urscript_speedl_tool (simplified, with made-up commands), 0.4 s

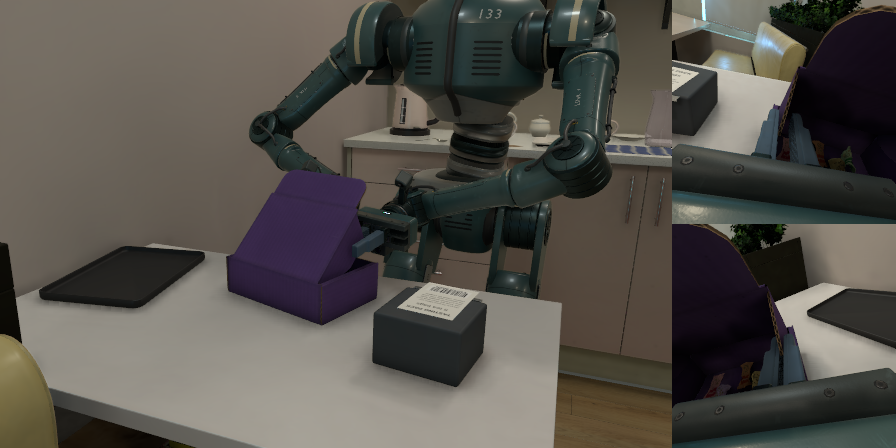R -113 280 1008, -66 14 -74, -74 4 67, 2. L 29 276 887, -59 13 -80, -81 -5 59, 14. Base. Camera 377, 0 26 97, 100 -1 0

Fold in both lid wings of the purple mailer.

right: speedl(in_tool([0.000, 0.000, 0.000, 0.00, 0.00, 0.00]), a=5)
right: rq_move(247)
left: speedl(in_tool([0.005, -0.008, -0.084, 0.00, -0.04, 0.02]), a=5)
left: rq_move(223)
set_base([0.000, 0.000, 0.000])
